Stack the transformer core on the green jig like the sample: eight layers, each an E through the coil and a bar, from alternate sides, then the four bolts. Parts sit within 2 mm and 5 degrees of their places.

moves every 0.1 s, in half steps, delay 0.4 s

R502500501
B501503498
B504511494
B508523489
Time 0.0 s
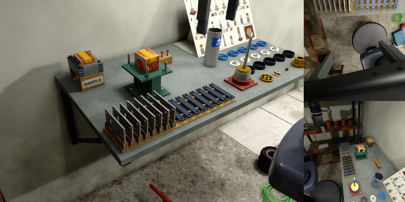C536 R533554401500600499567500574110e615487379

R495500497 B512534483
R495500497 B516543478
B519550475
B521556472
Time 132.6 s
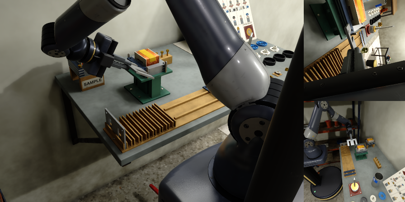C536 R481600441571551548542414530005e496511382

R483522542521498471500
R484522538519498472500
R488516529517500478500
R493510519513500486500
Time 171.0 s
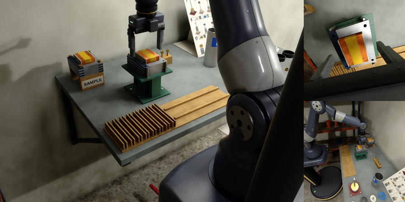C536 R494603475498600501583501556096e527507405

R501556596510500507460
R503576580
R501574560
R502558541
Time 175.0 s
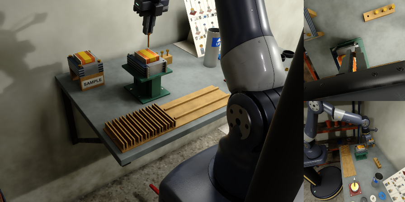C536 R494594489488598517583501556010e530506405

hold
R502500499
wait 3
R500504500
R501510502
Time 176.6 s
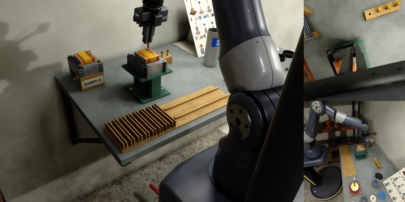C536 R494603490488598517583501556010e529508408

R501502498500500500510
R501502498498500499507
hold
R500498500
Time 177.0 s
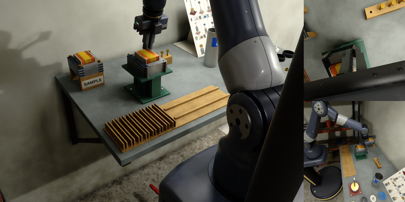C536 R494609490488598517583501556010e529510410

hold
hold
hold
R500478500
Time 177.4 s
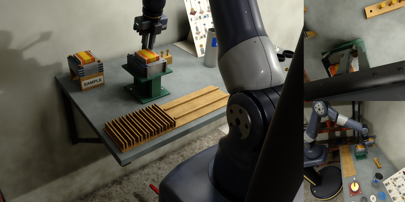C536 R494609490488598516583501556017e528511410

R500460508501500502503
R507464538
R516480570
R522498589502500499500
R522510589
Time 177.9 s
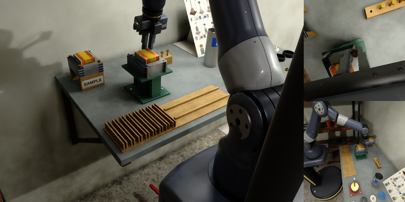C536 R494608490488598516583501556017e528510410

R520528584
R518546576
R514564563
R512570549
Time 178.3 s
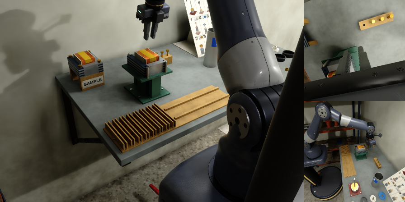C536 R497603503488598517583501556020e529516417

R508558533
R506538519
R504518507
R502504501
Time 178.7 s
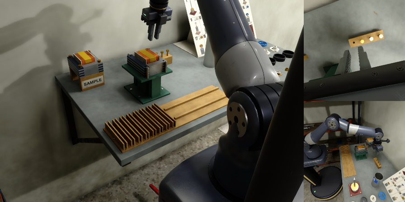C536 R500613520488598517583501556020e529534430

hold
R499498498500502500500
hold
hold
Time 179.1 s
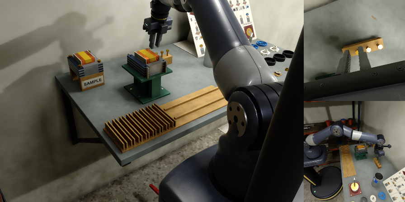C536 R502623525488598517583501556020e529543435

R507518496
R513534494500498500500
R511534495
R505524496
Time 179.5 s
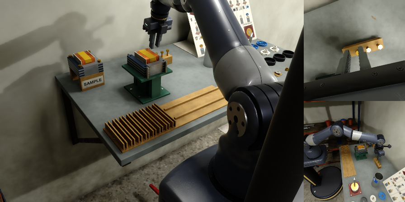C536 R501623525488598517583501555020e529543435

R501512498
hold
hold
R499498498500500500480
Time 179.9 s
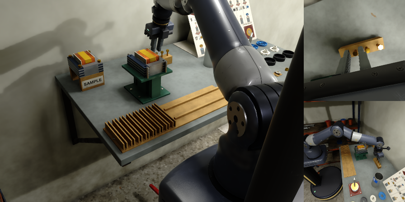C536 R503628525488598517583501556020e530544436

hold
hold
hold
R501496498
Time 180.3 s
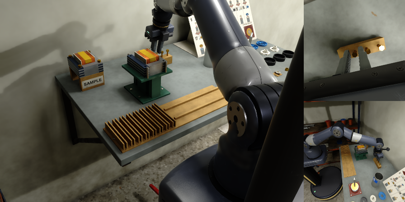C536 R503630524488598517583501556020e530545436

R502482499
R502462499
R501448498
R499440496
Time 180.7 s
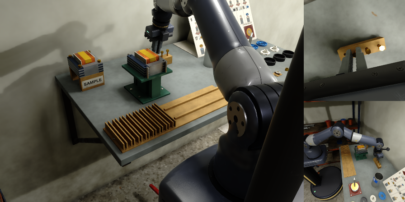C536 R503630524488598517583501556010e530545436

R493430483
R485420469
R479412458
R479410456
